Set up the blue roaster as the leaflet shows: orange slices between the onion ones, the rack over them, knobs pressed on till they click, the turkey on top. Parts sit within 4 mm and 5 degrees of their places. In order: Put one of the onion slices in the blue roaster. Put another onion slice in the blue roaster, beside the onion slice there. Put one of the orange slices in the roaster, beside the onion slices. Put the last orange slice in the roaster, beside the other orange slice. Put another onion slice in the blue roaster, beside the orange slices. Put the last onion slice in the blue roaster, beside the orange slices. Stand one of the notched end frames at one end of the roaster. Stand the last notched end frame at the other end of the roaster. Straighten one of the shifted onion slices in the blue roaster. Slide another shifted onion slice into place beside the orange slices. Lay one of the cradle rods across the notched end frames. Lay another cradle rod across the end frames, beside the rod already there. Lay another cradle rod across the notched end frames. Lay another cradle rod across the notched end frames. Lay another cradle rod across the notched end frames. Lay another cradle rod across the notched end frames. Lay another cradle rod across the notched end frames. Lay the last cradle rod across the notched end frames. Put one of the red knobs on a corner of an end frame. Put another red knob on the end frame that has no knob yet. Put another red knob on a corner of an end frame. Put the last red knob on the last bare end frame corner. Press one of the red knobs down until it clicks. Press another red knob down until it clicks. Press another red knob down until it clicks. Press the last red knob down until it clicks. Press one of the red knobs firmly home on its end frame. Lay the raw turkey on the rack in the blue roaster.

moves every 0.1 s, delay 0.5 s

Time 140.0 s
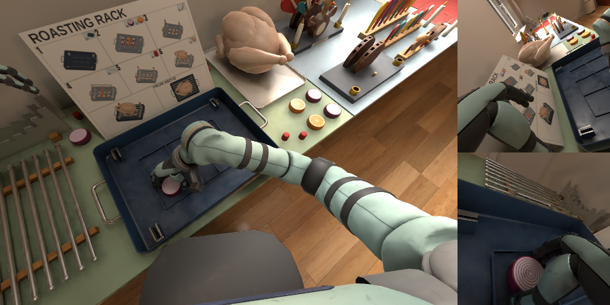C562 R465623288497598479401500512051t513508605i518571606m503572606e559602287 L403565307519598497444509418080t513510603i518411604m503410605e368557226 E494550

R506480503500501500500t500494500i500505500m500505500 L486516517499481505500e501501508
R512480509500502500500t500489500i500511500m500510500 L486517517500481505500e502505511
R523480520500504500500t500489500m500510500 L487521517500481506500
R533479529500506501500e527490508 L488527517500482506500
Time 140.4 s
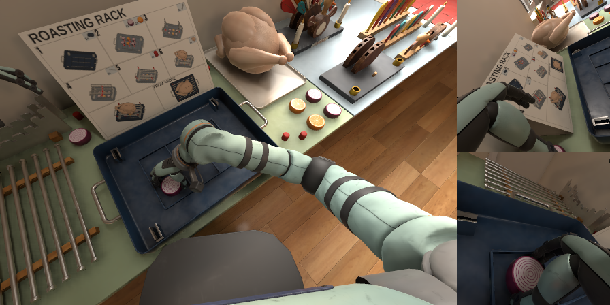C562 R465621289497598479401500512055t513506605i518573606m503573606e559601287 L397572314514599500464505407079t513506605i518415605m503413605e368557226 E494550

R537479533501507501500i500502500e531489506 L490537514500486505500
R538479533501507501500e531487506 L493547509500490503500
R538479533501507500500e531485505 L497552503500495502500
R538479533501508500500e530484503 L499552500
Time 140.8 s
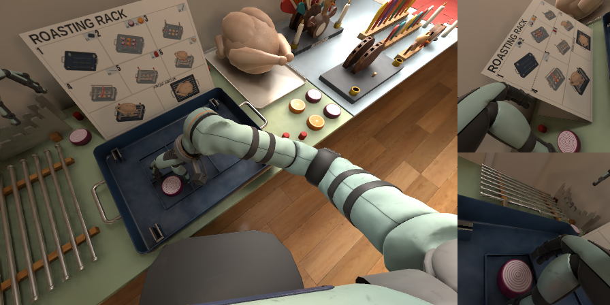C562 R467615291497598479401500514067t513500605i518580606m503579606e560597291 L391580321507600500488501401080t513507604i518414605m503414605e368557230 E494550

R540479531501508500500e530484501 L501542499
R542479528501507500500e530485499 L502529499
R544479525501507501500 L502514498
R545479522501507501500
